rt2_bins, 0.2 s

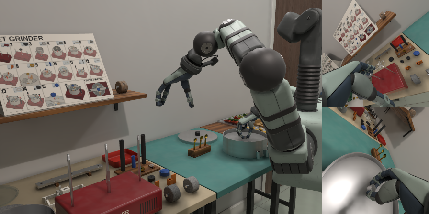R 324 -435 78, -1 0 -100, 93 36 -1, 14, tips 13 26 104, 20 53 105, 5 53 105, -8 36 47. L 401 210 370, 0 0 -100, -100 0 0, 81, tips 13 10 103, 18 -89 104, 3 -89 105, -11 -90 102. Base. Camera 22 1045 573, 45 -86 -23, -89 -45 -2

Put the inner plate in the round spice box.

0 128 128 128 128 128 128 187 128 124 128 128 132 128 128 132 128 128 128 128 128 128 128 128 128 128 0 128 128 128 128 128 128 128 128 128 128 128 128 128 128 128
